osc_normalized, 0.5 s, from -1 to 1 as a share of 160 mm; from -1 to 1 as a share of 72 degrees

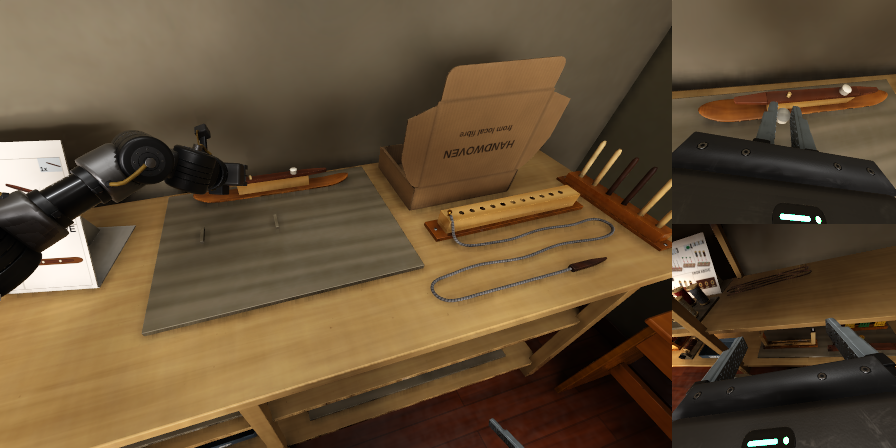R 226 -295 609, 88 32 -34, 34 -94 0, 110. L 772 175 907, 78 -15 -61, -19 -98 0, 19. Base. Camera 132 -9 1331, 72 -8 -69, -10 -99 0

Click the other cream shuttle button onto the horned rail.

[0.000, 0.000, 0.000, 0.000, 0.000, 0.000, -1.00, 0.014, -0.028, 0.003, 0.000, 0.000, 0.000, 1.00, 0.000, 0.000, 0.000]
